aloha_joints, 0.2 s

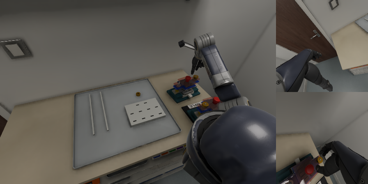R joints 78 70 -52 69 29 -88 41, 431 -678 174, 0 -1 -100, 35 -94 1, 38, tips 15 20 124, 24 73 125, 6 74 125, -10 40 66, -22 40 59. L joints 94 90 -44 97 93 -99 4, 368 450 347, 0 0 -100, -100 0 0, 96, tips 15 12 123, 21 -106 124, 4 -106 125, -13 -107 122, -28 -104 102. Torso joints 597. Base. Head -34 44. Camera 100 -47 602, 59 -41 -70, -57 -83 0
[1.638, 1.562, -0.760, 1.698, 1.627, -1.733, 0.076, 1.00, 0.015, 0.012, 0.123, 0.021, -0.106, 0.124, 0.004, -0.106, 0.125, -0.013, -0.107, 0.122, -0.028, -0.104, 0.102, 1.355, 1.222, -0.903, 1.212, 0.498, -1.529, 0.715, 0.40, 0.015, 0.020, 0.124, 0.024, 0.073, 0.125, 0.006, 0.074, 0.125, -0.010, 0.040, 0.066, -0.022, 0.040, 0.059, 0.597, 0.000, 0.000, 0.000, -0.601, 0.768]

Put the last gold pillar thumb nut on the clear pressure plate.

[1.637, 1.563, -0.759, 1.697, 1.627, -1.733, 0.076, 1.00, 0.015, 0.012, 0.123, 0.021, -0.106, 0.124, 0.004, -0.106, 0.125, -0.013, -0.107, 0.122, -0.028, -0.104, 0.102, 1.351, 1.208, -0.913, 1.307, 0.561, -1.539, 0.645, 0.40, 0.015, 0.020, 0.124, 0.024, 0.073, 0.125, 0.006, 0.074, 0.125, -0.010, 0.040, 0.066, -0.022, 0.039, 0.059, 0.596, 0.000, 0.000, 0.000, -0.600, 0.768]
